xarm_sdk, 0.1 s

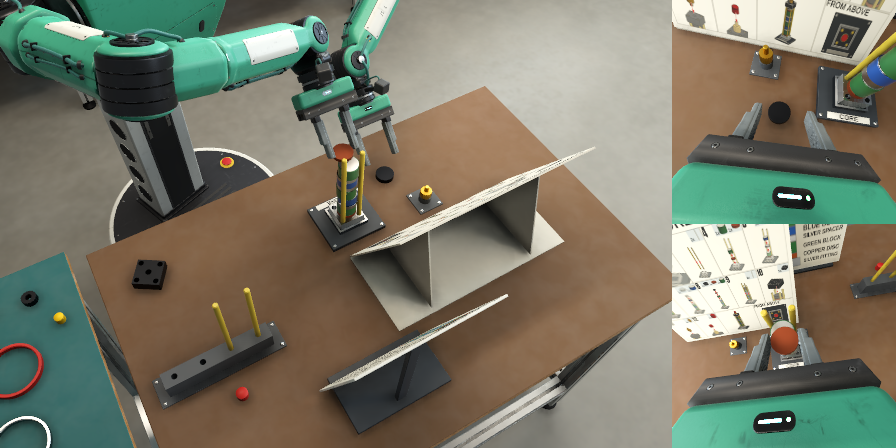R 578 31 220, 66 -24 -71, -34 -94 0, 40. L 566 179 60, 67 -24 -70, -34 -94 0, 64. Camera 1061 -548 1080, -36 42 -83, 76 65 0
right.set_servo_cartesian([577.7, 31.5, 219.7, 179.8, -44.7, -20.0])
right.set_gripper_position(312)
left.set_servo_cartesian([565.7, 179.4, 59.7, 179.7, -45.2, -19.5])
left.set_gripper_position(491)

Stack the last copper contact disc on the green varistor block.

right.set_servo_cartesian([590.4, 28.6, 215.5, 179.8, -44.7, -19.9])
right.set_gripper_position(174)
left.set_servo_cartesian([565.6, 179.4, 59.8, 179.7, -45.2, -19.5])
